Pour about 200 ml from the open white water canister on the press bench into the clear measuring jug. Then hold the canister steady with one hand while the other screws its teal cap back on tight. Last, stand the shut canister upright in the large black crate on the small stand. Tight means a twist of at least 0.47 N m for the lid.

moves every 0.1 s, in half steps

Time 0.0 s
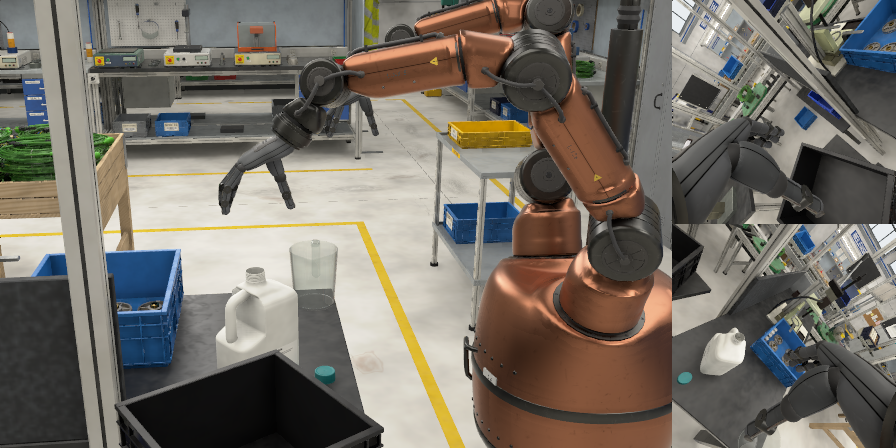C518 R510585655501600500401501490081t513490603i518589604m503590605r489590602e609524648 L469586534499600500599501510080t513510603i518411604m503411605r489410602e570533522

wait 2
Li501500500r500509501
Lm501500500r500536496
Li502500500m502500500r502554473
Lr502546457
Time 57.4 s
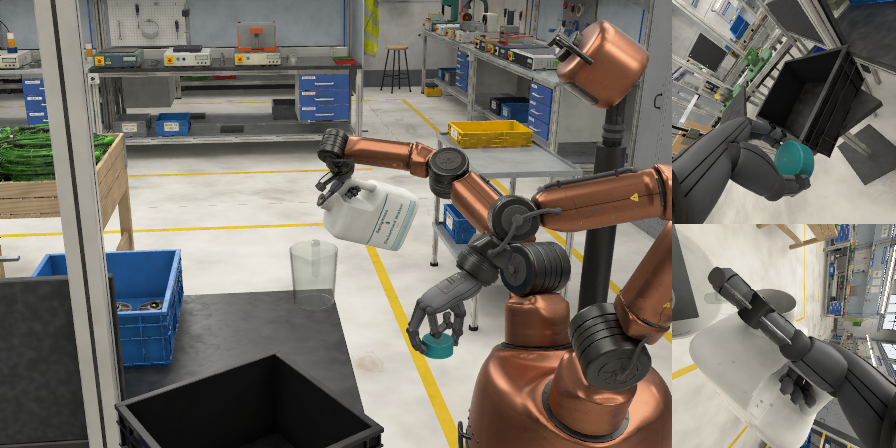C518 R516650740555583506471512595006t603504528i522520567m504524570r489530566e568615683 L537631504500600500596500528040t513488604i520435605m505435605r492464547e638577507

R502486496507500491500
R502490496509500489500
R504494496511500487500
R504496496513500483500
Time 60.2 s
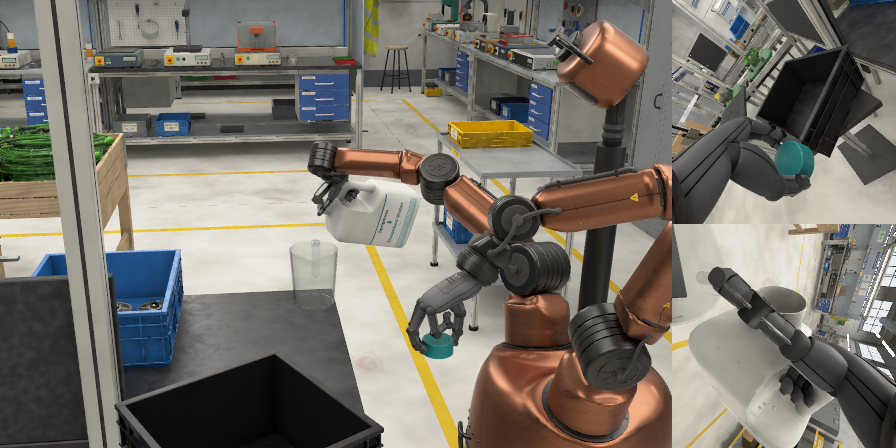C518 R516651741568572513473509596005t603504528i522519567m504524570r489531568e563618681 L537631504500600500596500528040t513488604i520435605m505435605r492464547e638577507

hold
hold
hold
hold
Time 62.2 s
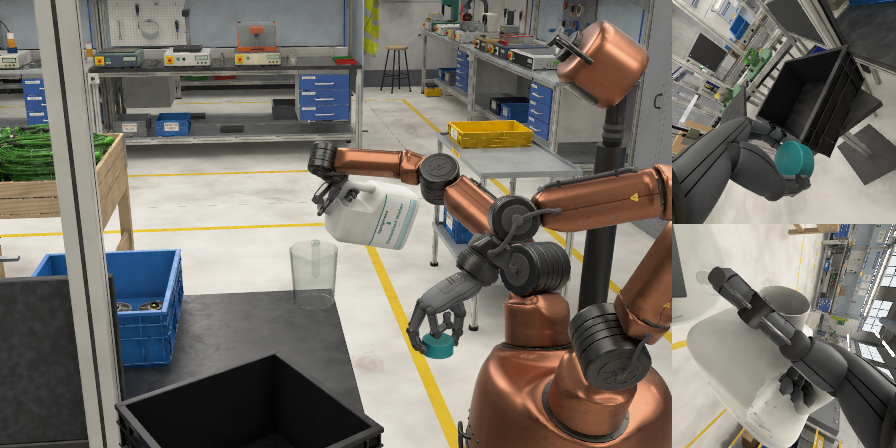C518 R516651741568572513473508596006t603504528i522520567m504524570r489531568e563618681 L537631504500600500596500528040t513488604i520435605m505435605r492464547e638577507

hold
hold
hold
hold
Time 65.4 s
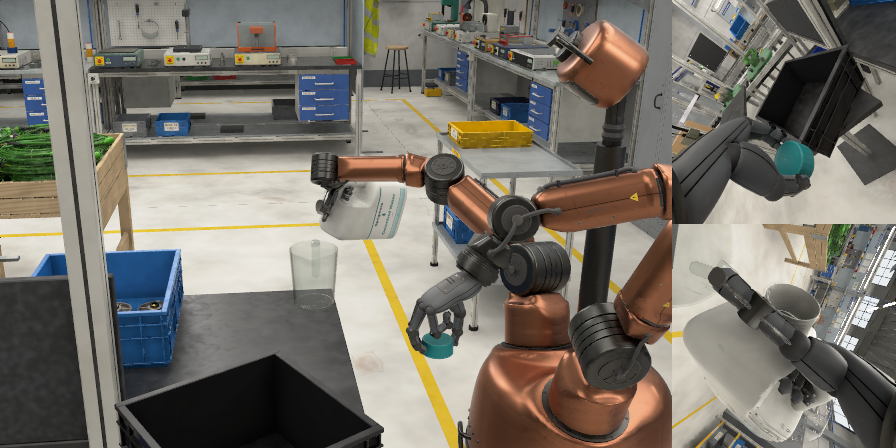C518 R514650746572559537451505587006t603504528i522520569m504524570r489533570e566619683 L537631504500600500596500528040t513488604i520435605m505435605r492464547e638577507

R504482498502500506500
R504478500497502512500
R506476502495502514500
R506478502493500515500
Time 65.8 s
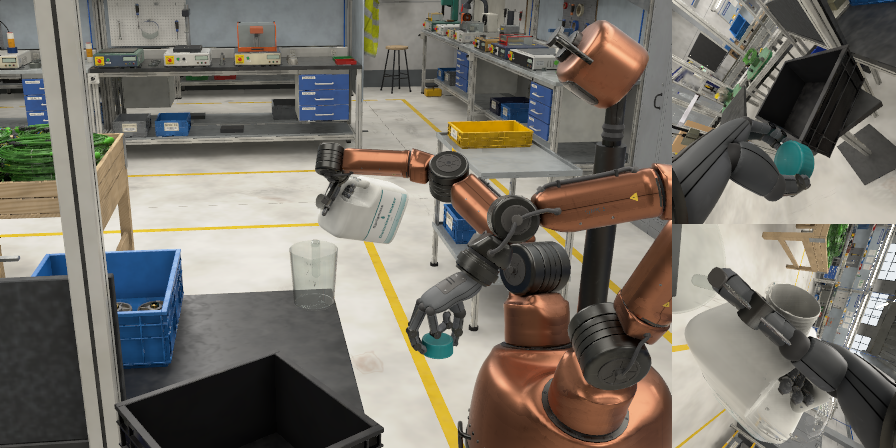C518 R514650747566568532451507587006t603503528i522521569m504524570r489533570e569618684 L537631504500600500596500528040t513488604i520435605m505435605r492464547e638577507

R506476502493500517500
R506476500493500515500
R504480498499500508500
hold
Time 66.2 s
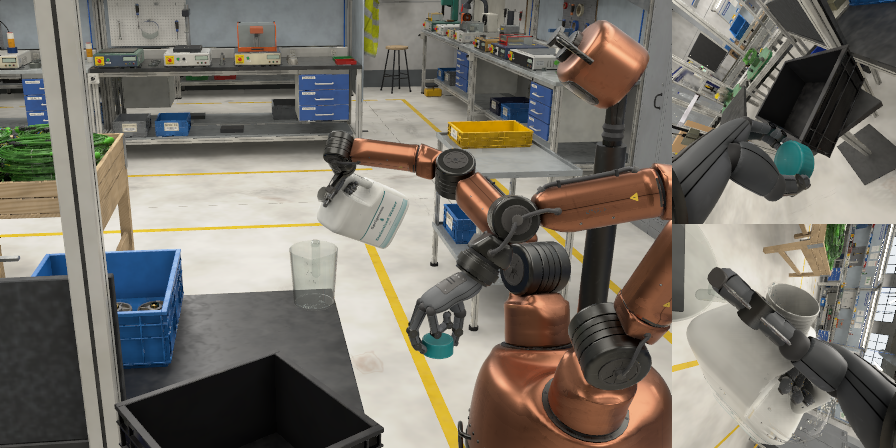C518 R515648748557578525450509586006t603503528i522521570m504524570r489533570e572616686 L537631504500600500596500528040t513488604i520435605m505435605r492464547e638577507

hold
hold
hold
R502484494
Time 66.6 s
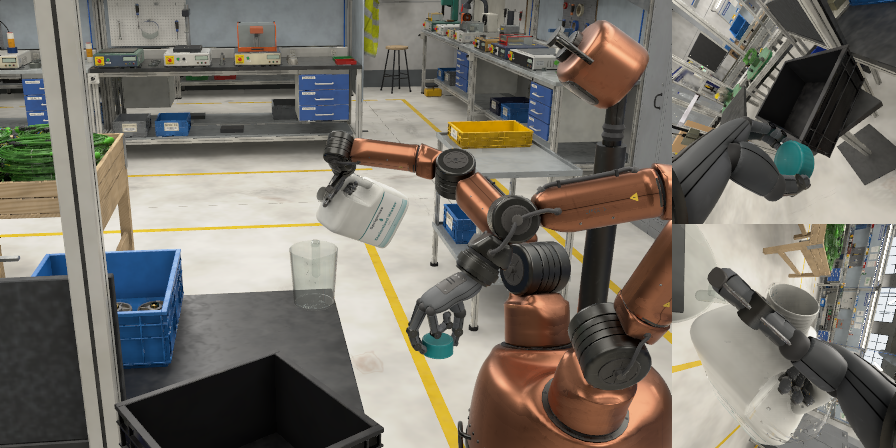C518 R515648748557578525450509586006t603503528i522521570m504524570r489533570e572616686 L537631504500600500596500528040t513488604i520435605m505435605r492464547e638577507

hold
hold
hold
hold
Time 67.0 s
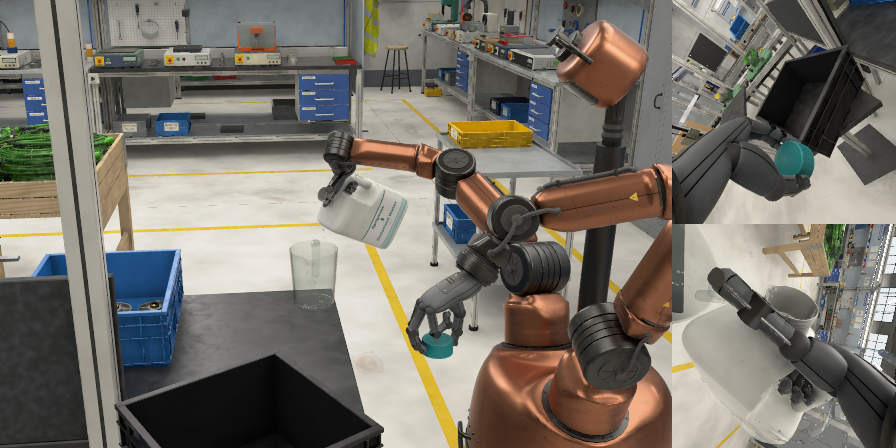C518 R515649748557578525450509586006t603503528i522521570m504524570r489533570e573616686 L537631504500600500596500528040t513488604i520435605m505435605r492464547e638577507

hold
hold
hold
hold
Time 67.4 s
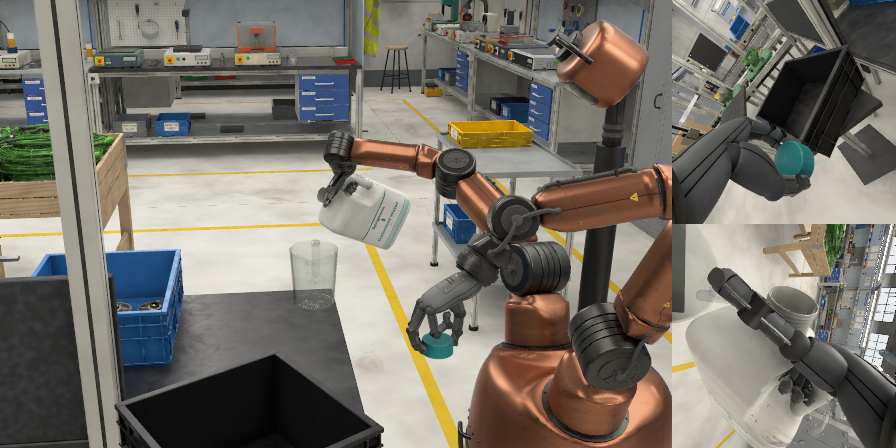C518 R515649748557578525450509586006t603503528i522521570m504524570r489533570e573616686 L537631504500600500596500528040t513488604i520435605m505435605r492464547e638577507

hold
hold
hold
hold
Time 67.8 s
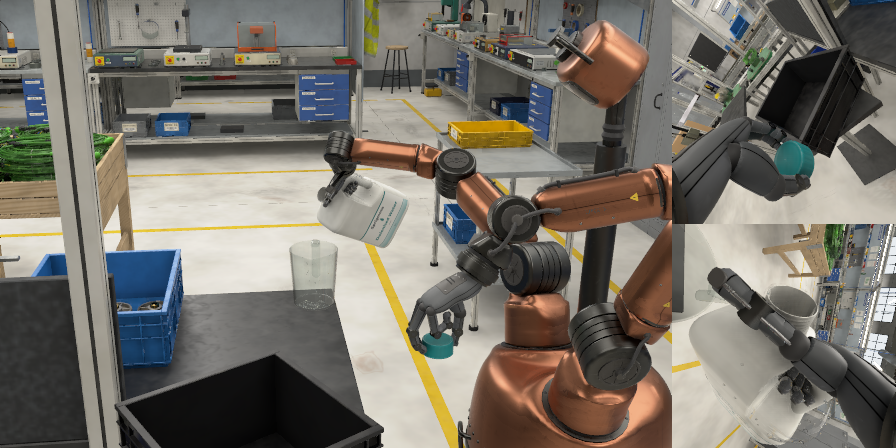C518 R515648748557578525450509586007t603503528i522521570m504524570r489533570e573616686 L537631504500600500596500528040t513488604i520435605m505435605r492464547e638577507

hold
hold
hold
hold
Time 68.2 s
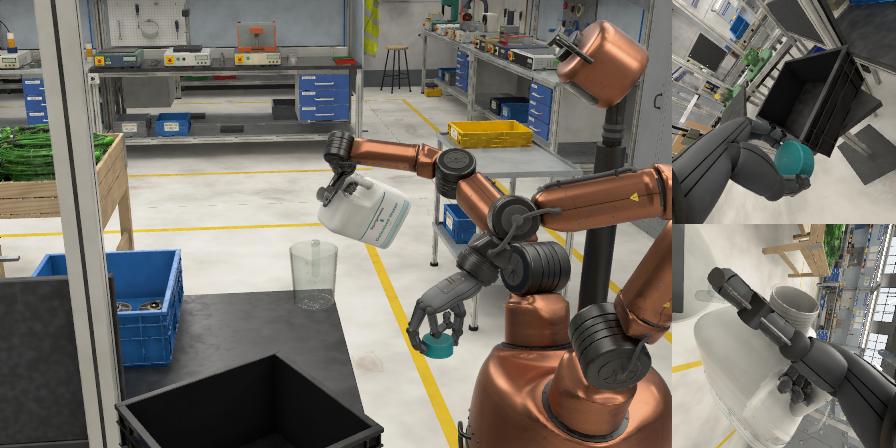C518 R515648748557578525450509586007t603503528i522522571m504524570r489533570e573616686 L537631504500600500596500528040t513488604i520435605m505435605r492464547e638577507

hold
hold
hold
R501484492505500494500 Lt504467490m499517495
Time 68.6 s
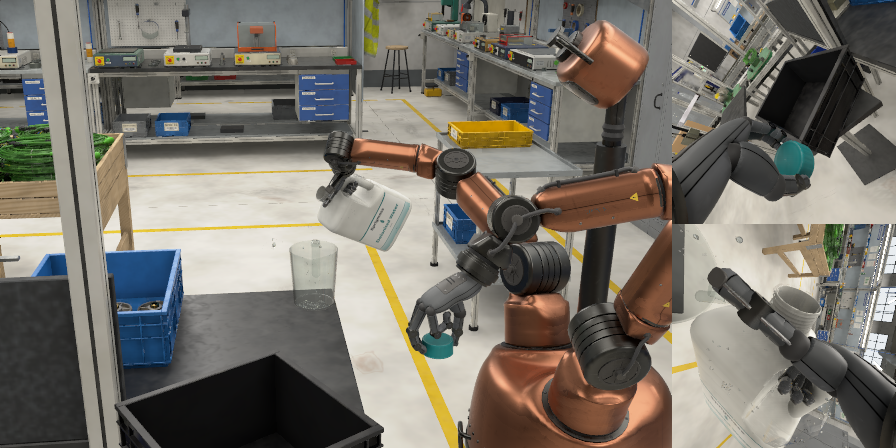C518 R515649747557578525450509586006t603503528i522520570m504524570r489533570e573616686 L537631504500600500596500528040t513488604i520435605m505435605r492464547e638577507

hold
hold
R502486496m500500499
hold
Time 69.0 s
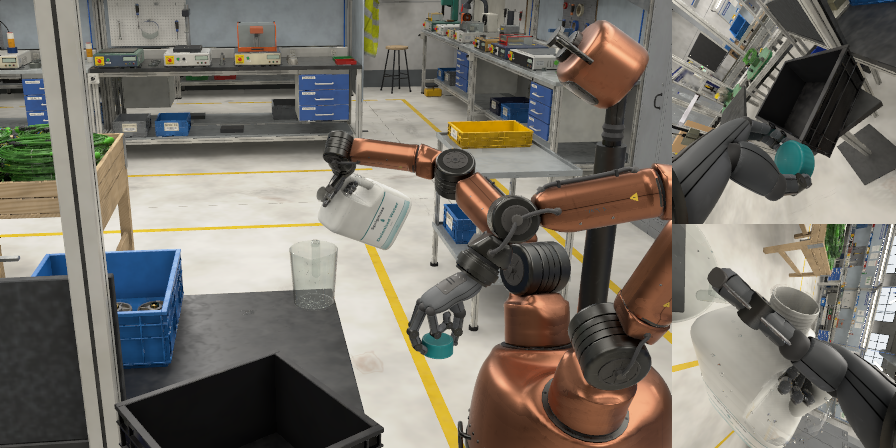C518 R515648748557578525450510586006t603503528i522521570m504524570r489533570e572616686 L537631504500600500596500528039t514488604i519435605m504436605r492464547e638577507

hold
Lt501467490i499517496
hold
hold
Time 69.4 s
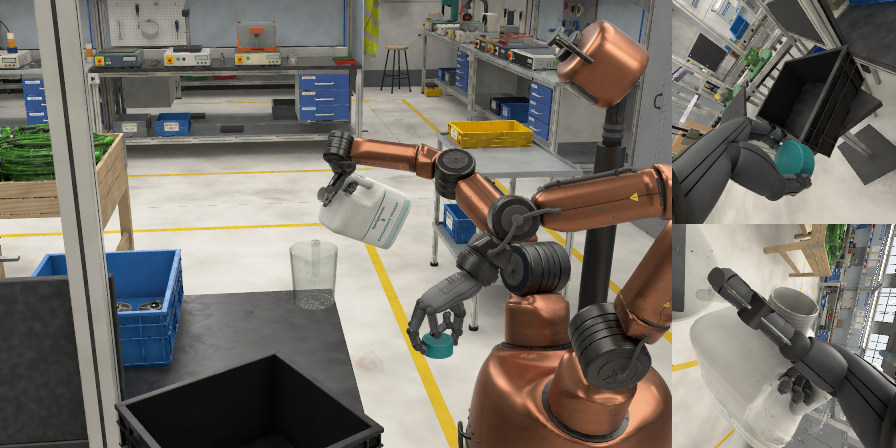C518 R515648748557578525450509586008t603503528i522522572m504525571r489533572e572616686 L537631504500600500596500528039t514488604i520435605m504436605r492464547e638577507

hold
hold
hold
R502482494504500498500
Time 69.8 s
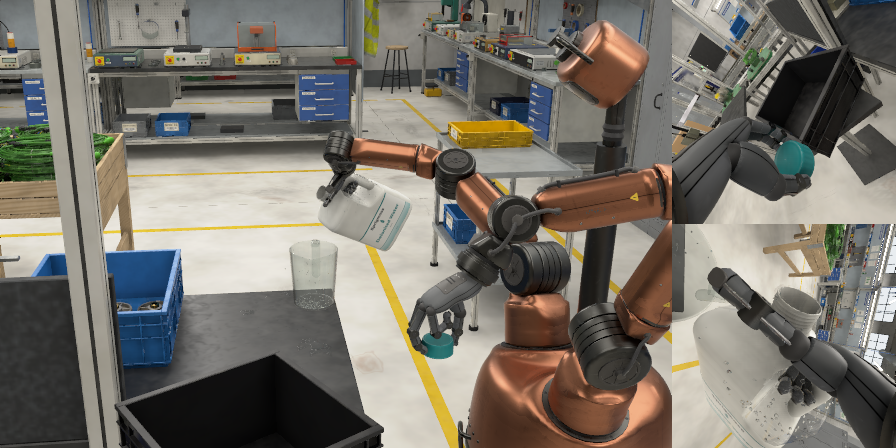C518 R515648748557578525450509586007t603503528i522521570m504524570r489533570e572616686 L537631504500600500596500528039t514488604i520436605m504436605r492464547e638577507

R502478494502500502500 Lt500467490
R504470496497500508500
R506464498493498513500e516488497
R506458496487498517500e518486497
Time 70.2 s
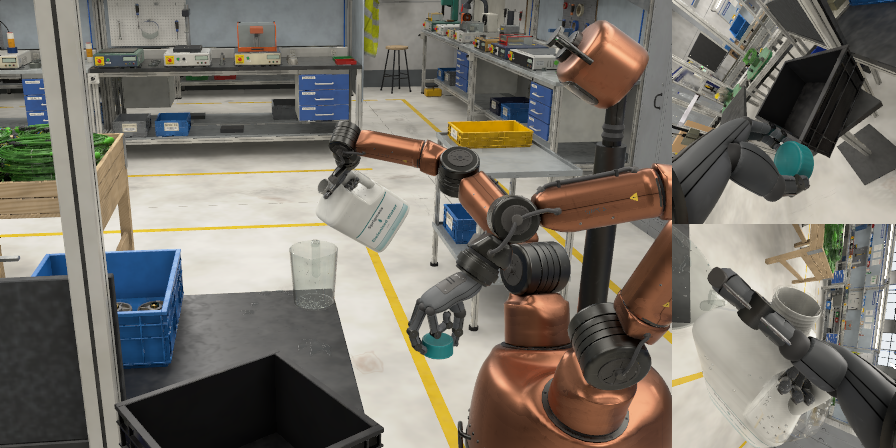C518 R516646748549585518448512585007t603503528i522521570m504524570r489534570e575615686 L537631504500600500596500528039t511487604i520436605m504435605r492464547e638577507

R508456495486500521500e518488497
R507452493484500523500e518488497
R507456491484498521500e514492497
R503454488482500522500e503486492
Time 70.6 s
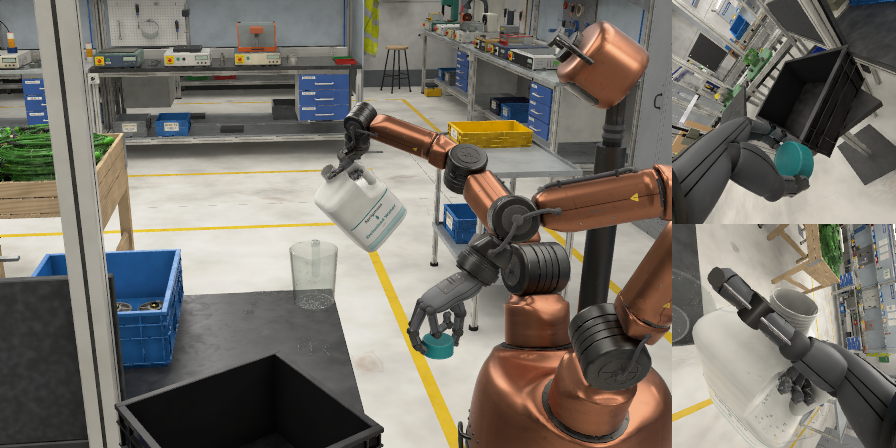C518 R516640747534594505446515582007t603503528i522521570m504524570r489533569e579614687 L537631504500600500596500528039t511487604i520436605m504435605r492464547e638577507

R503454482482502522500e501486492
R502450472482504524500e508484495 Lt504467490m501517494
R501450462480504526500e516484499
R496450454478506526500e520484498
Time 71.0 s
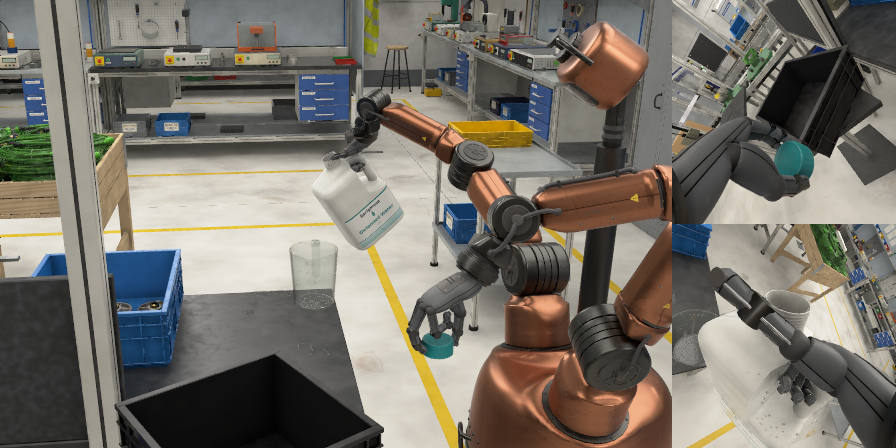C518 R515633741513598484444520580007t603503528i522522571m504524570r489533568e582612687 L537631504500600500596500527039t512487604i521436605m505435605r492464547e638577507

R494450452478506526500e522484498
R496450450478508526500e528484500
R496452450480508526500e541492505
R494456446480508526500e545494506
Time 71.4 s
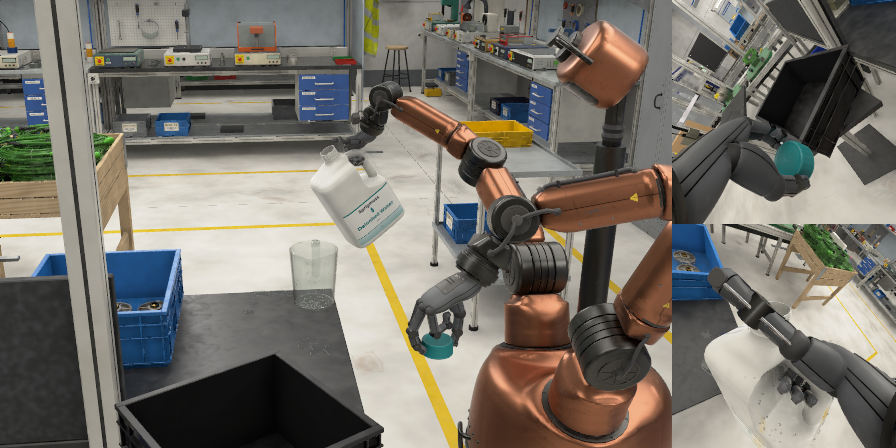C518 R513626731494595468444523580007t603503528i522521571m504524570r490531565e589610689 L537631504500600500596500528039t512487604i521436605m505435605r492464547e638577507

R487472441474508530500e547496506
R479478434476508530500r499498489e546500504
R484480453488504519500r499499492e528498500
Re506494498
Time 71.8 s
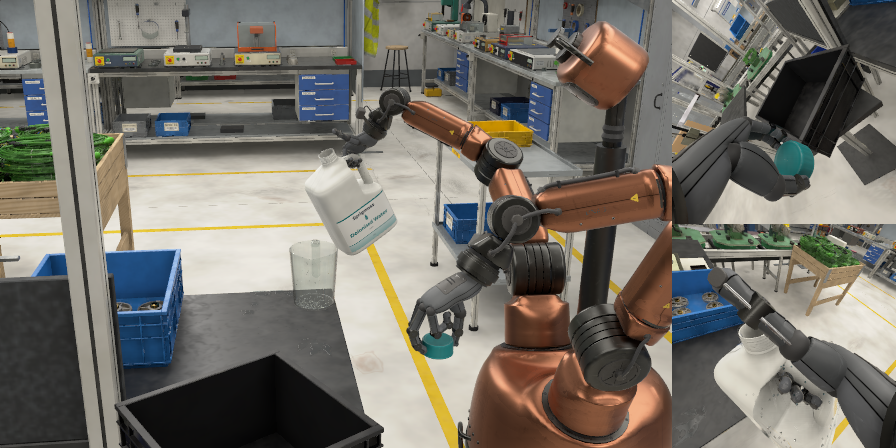C518 R508624719473584453443525578007t603503528i522521570m504524570r489529560e599611691 L537631504500600500596500528039t512487604i521436605m505435605r492464547e638577507

hold
R508486501
hold
Ri500501501r499500493
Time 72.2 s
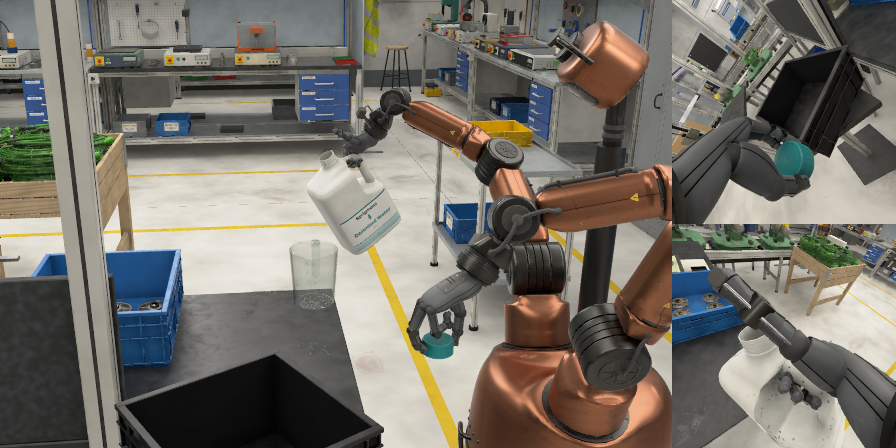C518 R509624719473584453443525578007t603503528i521522572m504525570r489528560e599611691 L537631504500600500596500527039t512487604i521436605m505435605r492464547e638577507

Ri500500499
R502496494500500500500 Lt504467490i497517496
hold
Ri500501500
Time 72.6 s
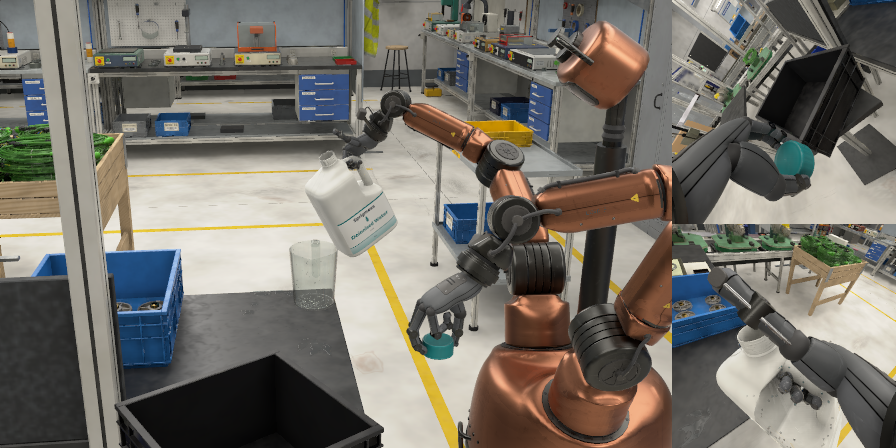C518 R508625719471582451443526578007t603503528i522522570m504524570r489529560e600613691 L537631504500600500596500528039t513488604i520435605m505435605r492464547e638577507

Rr499500494
Ri500501499
hold
Ri500500498r499500494
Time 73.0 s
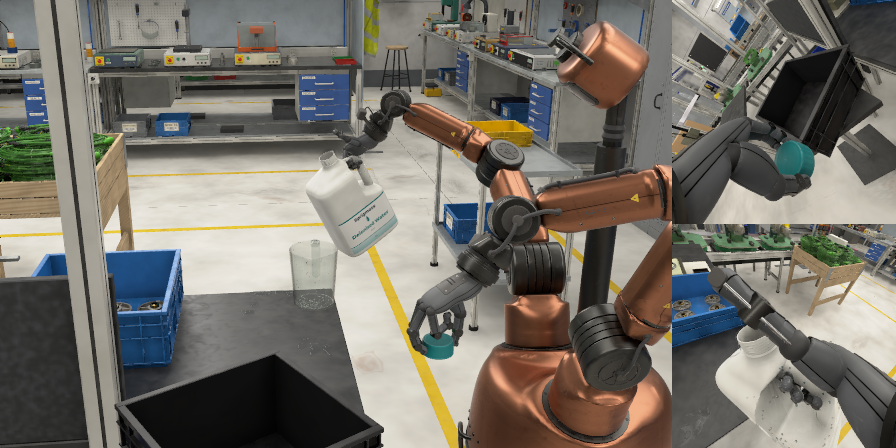C518 R508625719472583451443526578007t603503528i522522568m504524570r488529560e600612691 L537631504500600500596500528039t514488604i520435605m505435605r492464547e638577507

Ri500500498r498500494
Ri500500497
R503482494506500498500r499500494
R497474482506502502500i500500498
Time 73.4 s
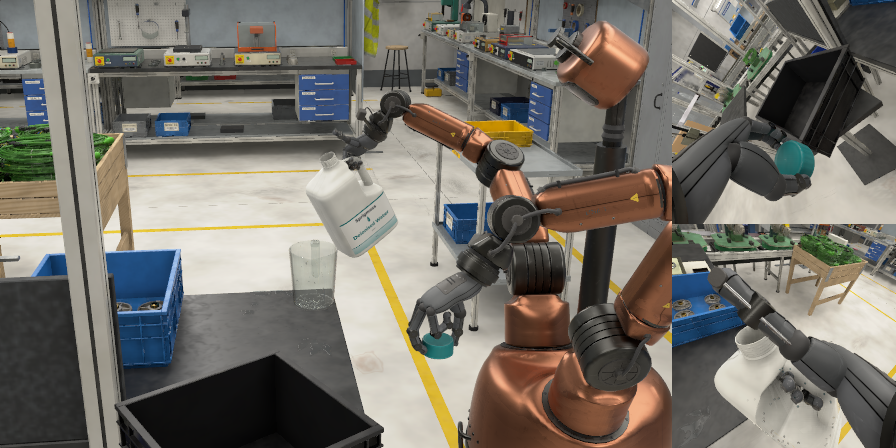C518 R508625719472583451443526578007t603503528i522522565m504524570r487529559e600612691 L537631504500600500596500528039t514488604i520435605m505435605r492464547e638577507

R489466467505504508500i501500498
R477468444499508516500
R468476426492510525500
R463482419486510529500
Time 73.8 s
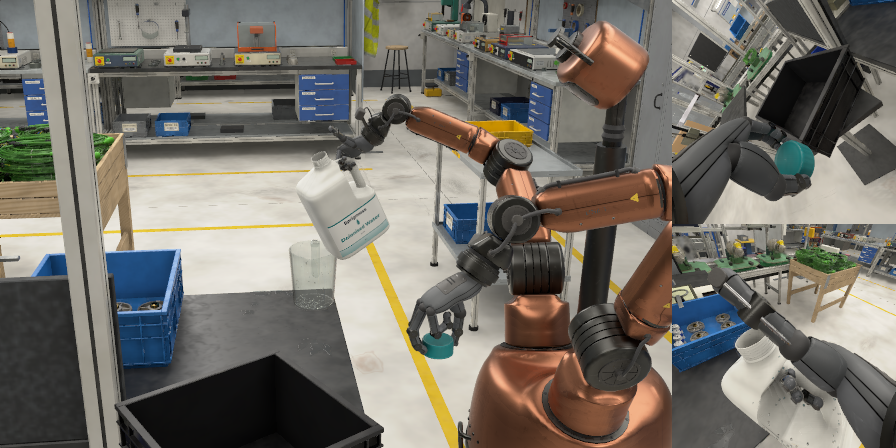C518 R501622706456574449444522580007t603503528i523522564m504524570r488529559e605612691 L537631504500600500596500528039t514488604i520435605m505435605r492464547e638577507

R463484419486510531500
R463486419486510531500
R464494423488510531500
R460506427490510531500
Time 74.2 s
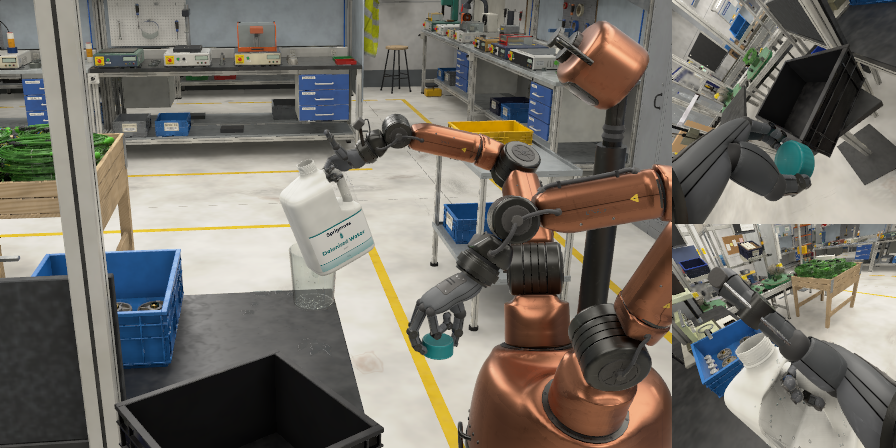C518 R491623689437555445445519581007t603503528i523522564m504525570r487528557e610614692 L537631504500600500596500528039t514488604i520435605m505435605r492464547e638577507

R458518431494510531500e502464480
R465520441496510526500
R472520448498508520500r499501497e484456475
R472520450497506518500r499501496e472506506
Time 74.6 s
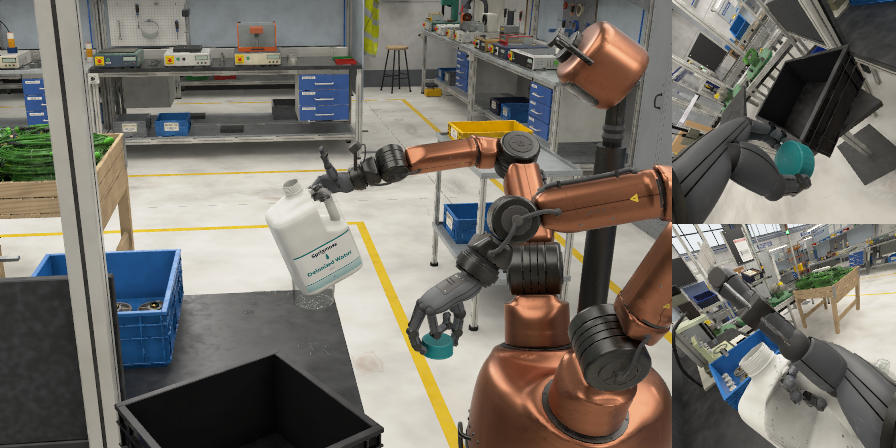C518 R483629677425539447447513584007t603503528i523522564m504525571r487528555e609606688 L537631504500600500596500527039t514488604i520435605m505435605r492464547e638577507

R470526448498506520500e461568539
R466532449498508522500r499501496e448604548
R466536447498508522500e435616537
R465542445498508522500e430622524 Lt501467490
